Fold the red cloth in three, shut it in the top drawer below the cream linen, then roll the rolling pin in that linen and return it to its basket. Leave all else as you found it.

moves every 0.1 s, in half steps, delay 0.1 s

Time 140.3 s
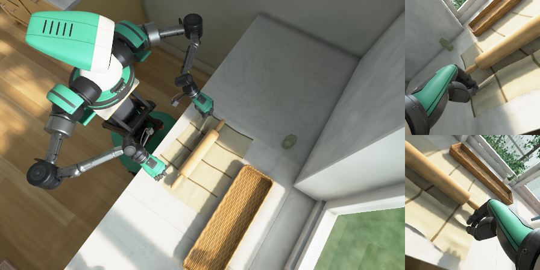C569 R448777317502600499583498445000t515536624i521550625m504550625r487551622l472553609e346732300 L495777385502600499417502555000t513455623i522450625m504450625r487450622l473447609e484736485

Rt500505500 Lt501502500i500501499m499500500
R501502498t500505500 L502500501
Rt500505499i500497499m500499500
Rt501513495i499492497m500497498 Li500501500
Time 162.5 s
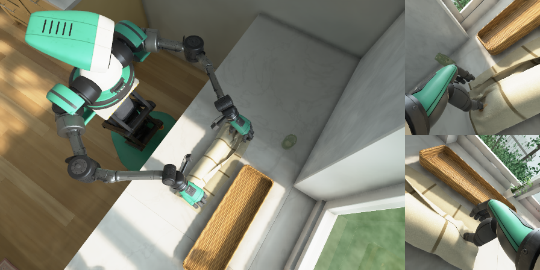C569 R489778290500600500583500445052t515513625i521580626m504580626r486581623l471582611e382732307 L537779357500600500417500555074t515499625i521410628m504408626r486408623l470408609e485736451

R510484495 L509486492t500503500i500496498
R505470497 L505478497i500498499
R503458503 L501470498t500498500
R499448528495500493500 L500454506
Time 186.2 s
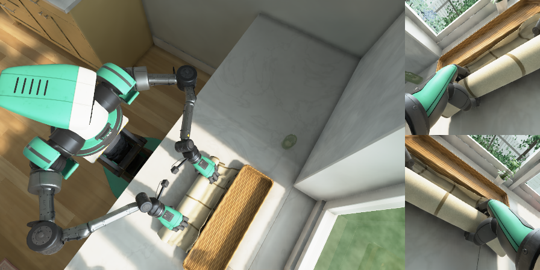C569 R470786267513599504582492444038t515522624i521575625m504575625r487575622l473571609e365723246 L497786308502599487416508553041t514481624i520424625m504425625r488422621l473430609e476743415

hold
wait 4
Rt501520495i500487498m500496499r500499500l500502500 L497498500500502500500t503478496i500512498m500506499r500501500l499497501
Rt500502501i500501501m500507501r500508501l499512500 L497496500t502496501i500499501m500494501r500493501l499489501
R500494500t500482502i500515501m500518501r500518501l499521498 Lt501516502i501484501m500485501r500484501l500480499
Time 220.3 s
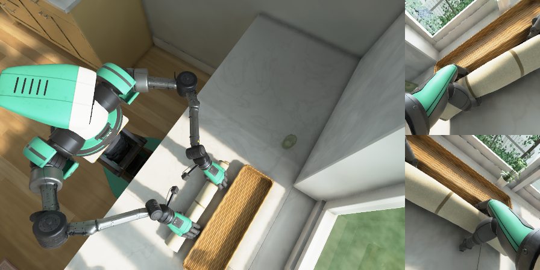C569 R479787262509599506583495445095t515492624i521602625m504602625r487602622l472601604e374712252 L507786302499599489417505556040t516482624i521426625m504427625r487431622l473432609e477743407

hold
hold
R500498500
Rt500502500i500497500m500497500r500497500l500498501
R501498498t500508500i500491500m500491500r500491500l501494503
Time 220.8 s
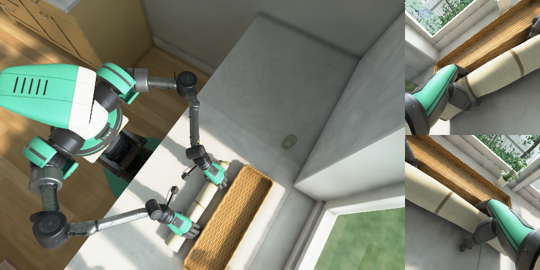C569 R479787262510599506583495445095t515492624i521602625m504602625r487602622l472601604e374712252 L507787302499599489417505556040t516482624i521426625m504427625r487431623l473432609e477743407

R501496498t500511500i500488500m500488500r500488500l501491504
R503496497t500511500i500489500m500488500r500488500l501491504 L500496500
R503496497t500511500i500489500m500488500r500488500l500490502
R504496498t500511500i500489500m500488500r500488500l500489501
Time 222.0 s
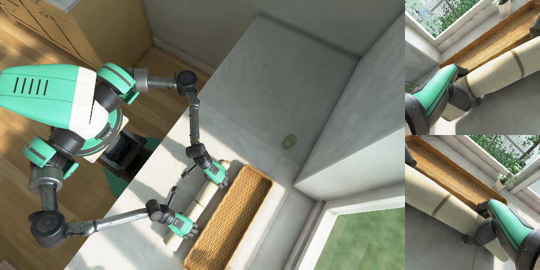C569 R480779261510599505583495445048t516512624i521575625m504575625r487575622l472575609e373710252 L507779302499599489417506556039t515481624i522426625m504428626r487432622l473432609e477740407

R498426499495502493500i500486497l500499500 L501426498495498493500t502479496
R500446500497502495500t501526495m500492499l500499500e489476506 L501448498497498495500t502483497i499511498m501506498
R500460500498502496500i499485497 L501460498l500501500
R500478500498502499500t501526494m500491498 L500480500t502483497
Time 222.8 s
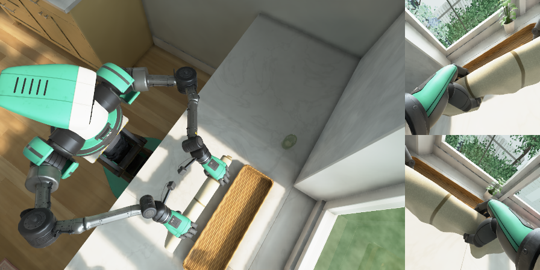C569 R480762260515599502582488444043t515516624i521574625m504574625r488574622l472574610e370703254 L508762301504599485417512554039t515481624i521426625m504428626r487433622l473432609e477734407

Lt502482497i500512498
Lm500506498
Lt501484497i500511498
hold
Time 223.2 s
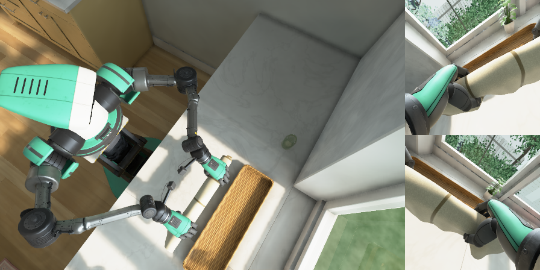C569 R480762260515599502582488444043t515516624i520573625m504574625r488574622l472574610e370703254 L508762301504599485417512554039t515482624i521426625m504428626r487433622l473432609e477734407

hold
Lt501481497
Lt502480497i499512498m500507498
Lt502480496
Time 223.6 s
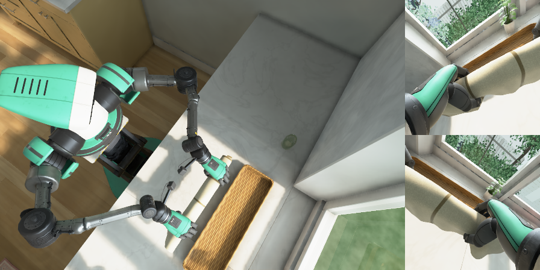C569 R480762260515599502582488444043t515516624i520574625m504574625r488575622l472574610e370703254 L508762301504599485417512554040t515482624i521426625m504428626r487433622l473432609e477734407

hold
L500496500i500512498
R511494494498502499500 L511494494500500497500t502481497
R526492483497502495500 L527492484498498496500
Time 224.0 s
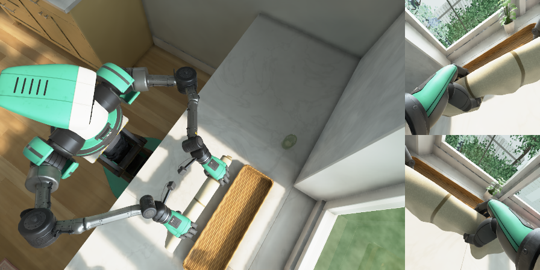C569 R480762260515599502582488444043t515516624i520574625m504574625r488575622l472574610e370703254 L508762301504599485417512554039t515482624i521426625m503428626r487433622l473432609e477734407

R545488470495502493500 L546488471495498493500
R560488459494502492500 L561486460494498492500e497492460
R570486453494502489500 L569486454494498489500t501482497i499511498e495492451
R572492451492502488500 L573490452492498488500m501506498e492496448
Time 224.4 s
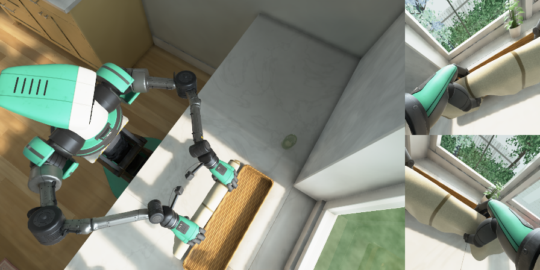C569 R491761254520598498581483444043t515516624i521574625m504574625r488575622l472574610e375705255 L518761294509598482417517553040t515482624i521426625m504428626r487433622l473432609e477734401

R570496450491502486500 L572498454491498486500e491504447
R569504451489502485500 L572506454490498484500e488506447
R569516451489504485500 L571516455490498484500
R565526453491504486500 L568524459491498486500
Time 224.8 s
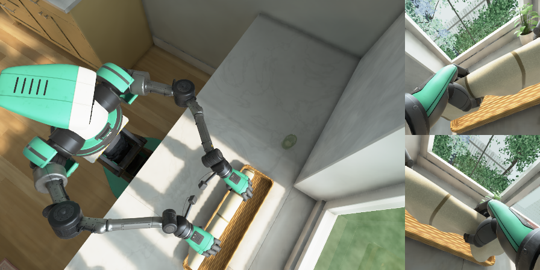C569 R504761245527596494579474444043t515516624i521574625m504574625r488575622l472574610e386711260 L531761286516596478418526552040t515482624i521426625m504428626r487433622l473432609e475734390

R549544465 L550542470494498492500
R527560478 L530560484m500507498
R505568494502502501500 L507568498502498501500t502481497
R490562502503500505500 L493564508505498507500i500512498
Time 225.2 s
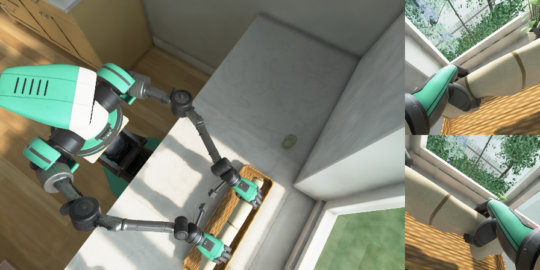C569 R515771238532594490577468445043t515516624i521573625m504574625r488575622l472574610e395721265 L542771278521594474420532551040t514482624i521426625m504428626r487433622l473432609e472738380

R482550508506500511500 L485550514506500511500
R480540511508500512500 L481540515508500512500
R481528510506500511500 L483528514506500511500t501482497i499511498
R482520508506500508500 L485522511506500508500
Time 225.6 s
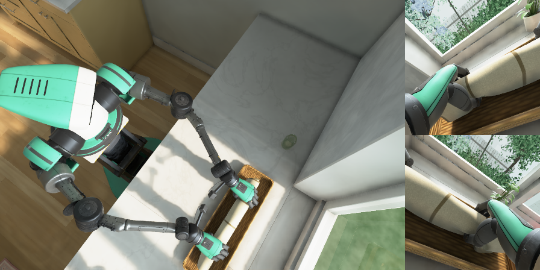C569 R512782240525597495579476444043t515516624i521573625m504573625r488575622l472574610e396725265 L539782281514597479418524552039t515482624i522427625m504428626r487434622l473432609e472742380

R489510506 Lt501483497m500506498
L496502505503500503500i499510498
R497496500 Lt501484497
Lt501483497i499511498
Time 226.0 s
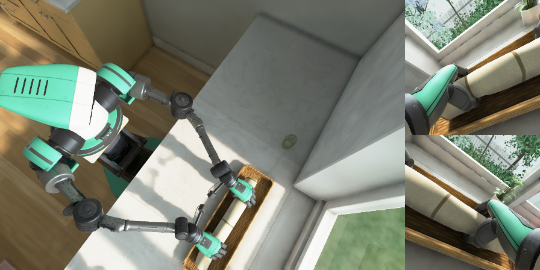C569 R510784241522597497580480444043t515516624i521573625m504573625r488575622l472574610e396726264 L537785282511598481417520553039t515482624i521427625m504428626r487434622l473432609e471743380

Lt501481497m500507498
Lt501480496i499512498
hold
hold
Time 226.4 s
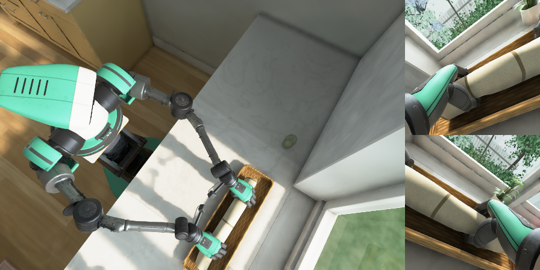C569 R510784241522597497580480444043t515516624i521573625m504574625r488575622l472574610e396726264 L537785282511598481417519553039t515481624i521427625m504428626r487434622l473432609e471743380

Lt501481496
Lt501482497i500511498
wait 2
L500494503
Rt501521497i500490499m500496499r500499500l500502500 Lt501487498i499507499m500502499r500496500l499496501
R498494499t500503501i500505501m500509500r500509501l500511500 Lt500503501i499492501m500489500r500485501l499483501
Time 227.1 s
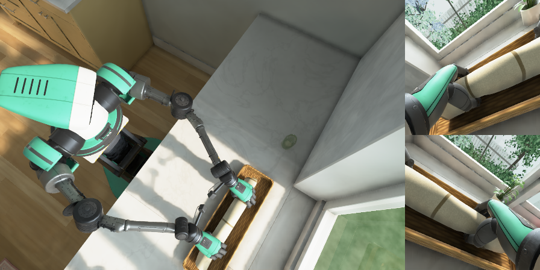C569 R510784241522597497580480444043t515516624i521573625m504574625r488575622l472574610e396726264 L537784282511598481417519553039t515481624i522427625m504428626r487434622l473432609e471743380

Rt500485501i500519500m500520500r500517501l500520498 L499494502t500518501i499480501m500480501r501478501l498473498
R497494500t500479500i500522499m500521500r500517500l500520496 Lt499522500i500478500m500479500r500475499l500479497
R497490503t500479499i500519499m500515500r500514498 L497490500t500520499i500483499m500483499r500484499l502490497
R495478503t500491499i500507499 L496480505t500508499i500494499m500492499r500491499l501495498e505486510
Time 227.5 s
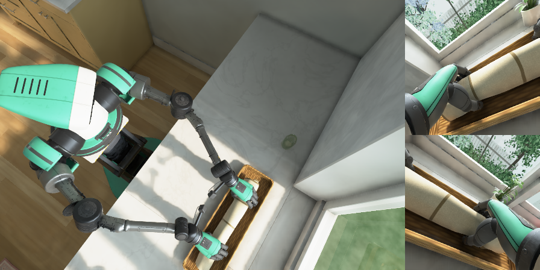C569 R510783241523597497580480443072t515504625i521591626m504591626r488590623l472594608e395726264 L537784282511598481417520553072t515496625i521408626m504410626r488411623l471407608e471743380

R489460504t500498500r500504499 L494458510m500498500e510478519
R475432507500498503500t500502500i500498500 L486432522t500498500i500501500m500501500e515470534
R458414511 L474414533e519468548
R436414519499500504500e437430472 L458416554503500500500e522470567
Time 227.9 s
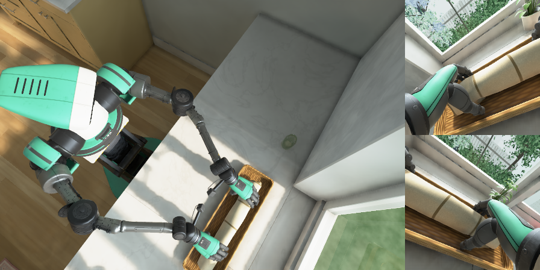C569 R508776241522598497580480444087t515496624i521598625m504598626r488598621l472598606e392721262 L536776284511598481417520553087t515504624i521402626m504402626r488403622l472402606e473739383

R415430524498500506500 L445432569507500501500e518474582
R404440528496498507500 L437442578508500499500
R398450528498498509500 L435450581510500501500
R401454528498498509500 L436454579509500502500
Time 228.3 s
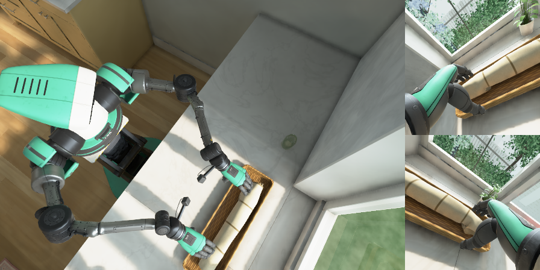C569 R495763245520598495581481444086t515497624i521597625m504598626r488598621l472598606e378708256 L528763294512598484417519553086t515504624i521402626m504402626r488403622l472402606e477734399

R408456526498498509500 L440456575509500502500
R421462524498498509500 L449462564507500501500
R435468520 L458468554507500501500e496480544
R451478513498500506500e459484499 L469478539
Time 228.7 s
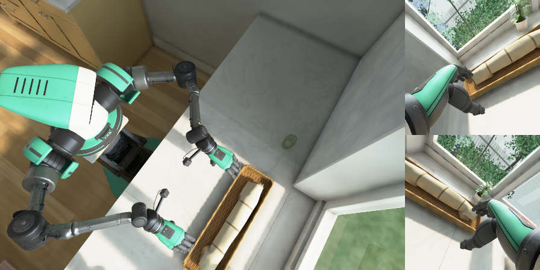C569 R474752250515599493582483445086t515497624i521597625m504598626r488598621l472598606e362702251 L515753311513598489417517554086t515504624i521402626m504402626r488403622l472402606e477731413

R465484509 L476484527504500501500
R482492505 L487492515
hold
hold
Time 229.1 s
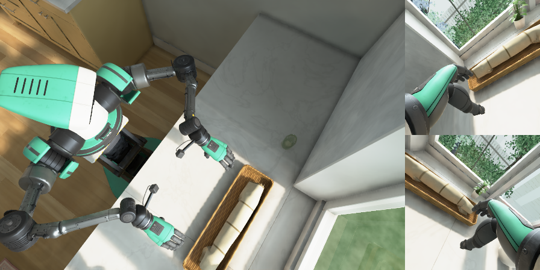C569 R466749252513599491582484445086t515497624i521597625m504598626r488598621l472598606e355700251 L510749318513599491417516554086t515504624i521402626m504402626r488403622l472402606e476729418

R500500500
L500498500
hold
hold
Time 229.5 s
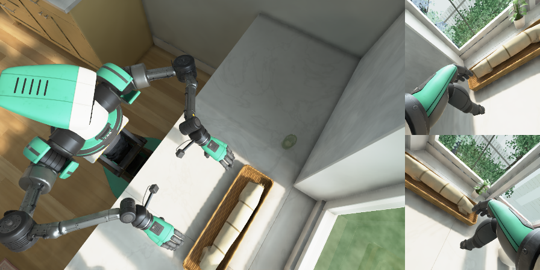C569 R466749252513599491582485445086t515497624i521597625m504598626r488598621l472598606e355700251 L510749318513599492417515554086t515504624i521402626m504402626r488403622l472402606e476729418

hold
hold
hold
hold
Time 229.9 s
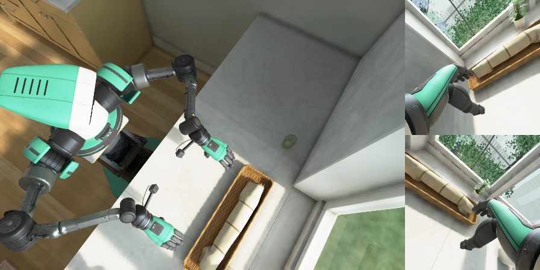C569 R466749252513599491582485445086t515497624i521597625m504598626r488598621l472598606e355700251 L510749318513599492417515554086t515504624i521402626m504402626r488403622l472402606e476729418

hold
hold
hold
hold
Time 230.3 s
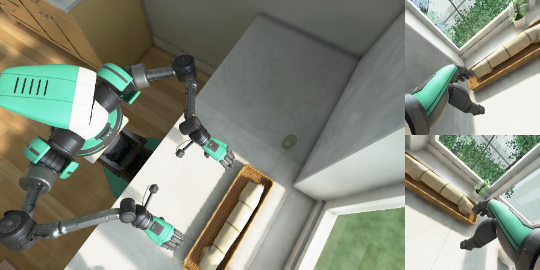C569 R466749252513599491582485445086t515497624i521597625m504598626r488598621l472598606e355700251 L510749318513599492417515554086t515504624i521402626m504402626r488403622l472402606e476729418

done
